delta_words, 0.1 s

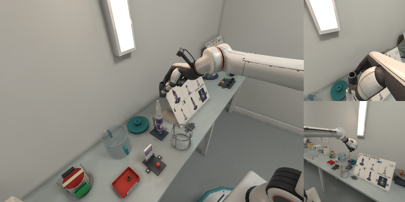R 25 370 583, -63 77 0, 0 0 100, 13, tips 21 43 176, 21 92 178, 10 64 89, -14 61 80, -31 59 72. Base. Camera 702, -5 60 79, 100 9 0

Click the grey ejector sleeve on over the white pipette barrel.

R left 22 near 11 ccw 1 close 13t506549478i510449475m500500500r500500500l501500501
